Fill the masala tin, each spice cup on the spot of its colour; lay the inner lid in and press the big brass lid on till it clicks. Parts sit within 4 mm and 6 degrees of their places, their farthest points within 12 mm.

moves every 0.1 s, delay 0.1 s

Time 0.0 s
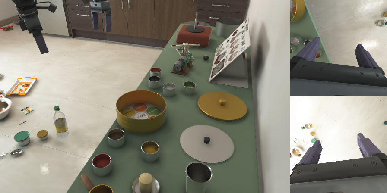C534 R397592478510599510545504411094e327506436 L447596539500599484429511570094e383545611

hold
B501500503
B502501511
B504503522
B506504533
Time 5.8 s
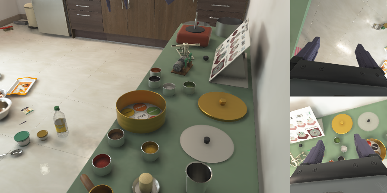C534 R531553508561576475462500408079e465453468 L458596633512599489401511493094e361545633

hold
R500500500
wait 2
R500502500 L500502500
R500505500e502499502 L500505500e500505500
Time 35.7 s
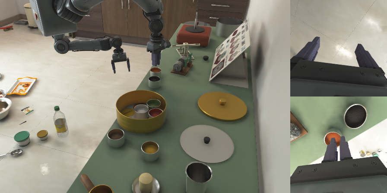C534 R515646549500600500432500427012e480532497 L458704633512599489401511493094e361653633

R500511513
R500507504
hold
hold
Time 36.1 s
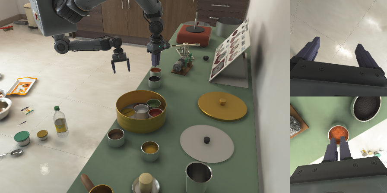C534 R515648550500600500431500427012e483533500 L458704633512599489401511493094e361653633

hold
R500503500
R500507499500500501500
R500513499
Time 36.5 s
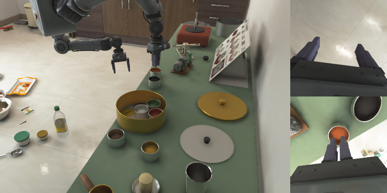C534 R515650550500600500431500427012e483534500 L458704633512599489401511493094e361653633

R501518500
R501517500
R500512500500500500521
R500507500
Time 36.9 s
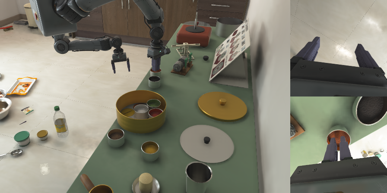C534 R515657550499600500431500427012e486537503 L458704633512599489401511493094e361653633

R500504500
hold
hold
hold
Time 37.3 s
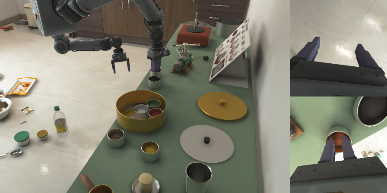C534 R515658550499600500431500427030e486538503 L458704633512599489401511493094e361653633

hold
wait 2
R500494500
R500487500
R500472499
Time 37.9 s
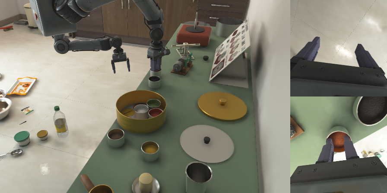C534 R515655550499600500431500427030e485536502 L458704633512599489401511493094e361653633

R500459498
R498457490500501500500
R494463479
R490478465500502500500
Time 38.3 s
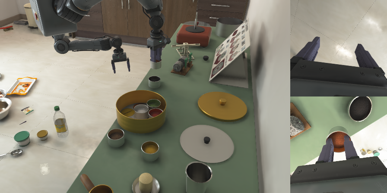C534 R514637546500600500431500428030e476529493 L458704633512599489401511493094e361653633

R487491454500503500500
R486498449499503500500e469512459
R486500448499502500500e466504467
R485501449500502501500e463496474
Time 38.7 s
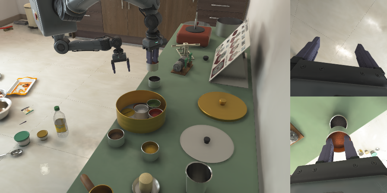C534 R508635524500600500428500431030e462533475 L458704633512599489401511493094e361653632

R485501448500503500500e462489481
R485500447499503500500
R485500447499503500500
R486500447500503500500
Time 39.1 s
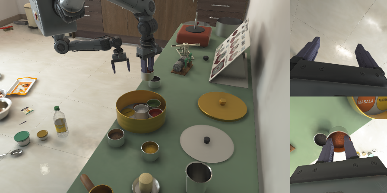C534 R500635498500600500425500434030e446527469 L458704633512599489401511493094e361653632

R486499448500503500500
R486500451499503500500
R488501457499502500500
R492503472500502500500
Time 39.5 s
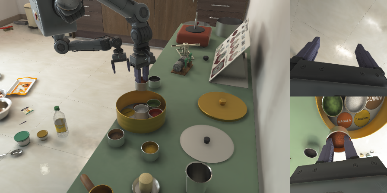C534 R495635480500600500423500437030e435522468 L458704633512599489401511493094e361653633

R496505485
R499504494
hold
hold
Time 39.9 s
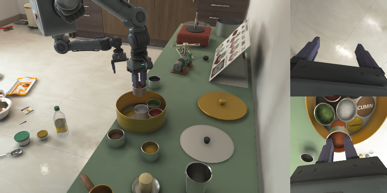C534 R494637476500600500422500438030e434522468 L458704633512599489401511493094e361653633

hold
R500504500
R500511500
R500521500
R500529500
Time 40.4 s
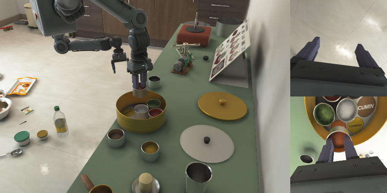C534 R494640476500600500422500438030e436525467 L458704633512599489401511493094e361653633

R500532501
R500530501
R500522500
R500513499500500500497
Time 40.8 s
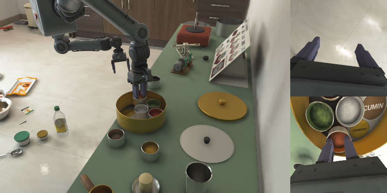C534 R494654476500600500422500438030e442532465 L458704633512599489401511493094e361653633

R500506500
R500503500
hold
hold
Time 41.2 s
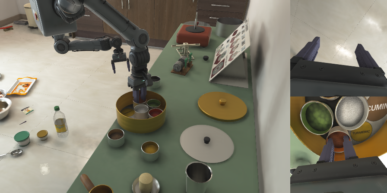C534 R494657476500600500422500438027e443533464 L458704633512599489401511493094e361653633

hold
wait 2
R500493500
R500485500
R501474500
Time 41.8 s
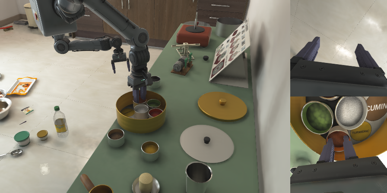C534 R494653476500600500422500438027e441531465 L458704633512599489401511493094e361653633

R501467498500500500485
R501474490500501500500
R502487481500502501500
R505496468500503501500
